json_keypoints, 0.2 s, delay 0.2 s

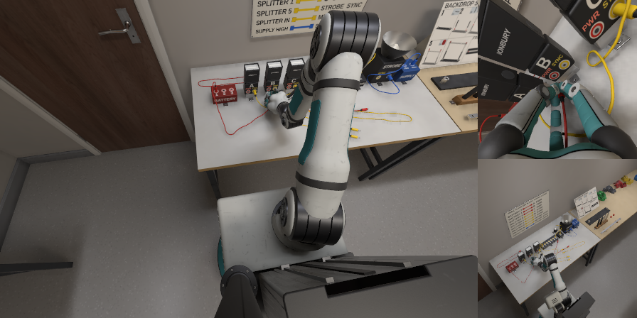R 681 -99 816, 92 6 -39, -39 26 -88, 6, tips 0 -2 146, 7 3 147, 11 12 145, -11 10 145, -8 1 146. Base. Camera 4 176 1539, 44 -7 -90, -17 -99 0
{"arm": {"points": [570.2, -105.7, 862.9, 685.6, -102.1, 827.7, 675.5, -95.5, 804.7], "thumb": [0.0, -2.0, 146.4], "index": [7.3, 2.7, 146.6], "middle": [10.8, 11.6, 145.3], "ring": [-11.5, 9.8, 145.4], "little": [-8.2, 0.7, 146.3]}, "base": [0.0, 0.0, 0.000]}

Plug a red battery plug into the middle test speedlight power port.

{"arm": {"points": [565.3, -111.5, 847.2, 688.5, -107.9, 846.5, 675.0, -94.0, 793.9], "thumb": [0.0, 29.1, 119.2], "index": [-34.9, 11.5, 105.8], "middle": [-14.2, -19.5, 111.8], "ring": [15.2, -20.5, 110.9], "little": [33.5, 9.4, 105.8]}, "base": [0.0, 0.1, 0.000]}
